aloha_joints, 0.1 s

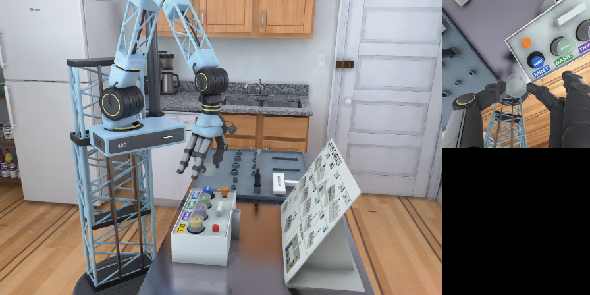R joints -28 17 -18 124 5 40 84, 555 99 1081, 0 -3 -100, 22 -97 3, 38, tips 0 -32 175, 30 98 175, 0 30 177, -30 103 173. Torso joints 579. Camera 1557 -573 1538, -77 55 -31, 58 81 1
[-0.485, 0.295, -0.309, 2.171, 0.090, 0.697, 1.465, 0.25, 0.000, -0.032, 0.175, 0.030, 0.098, 0.175, 0.000, 0.030, 0.177, -0.030, 0.103, 0.173, 0.579]

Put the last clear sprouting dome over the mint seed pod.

[-0.412, 0.353, -0.314, 2.098, 0.111, 0.707, 1.380, 0.15, 0.000, -0.021, 0.172, 0.030, 0.098, 0.175, 0.000, 0.013, 0.172, -0.030, 0.108, 0.170, 0.579]
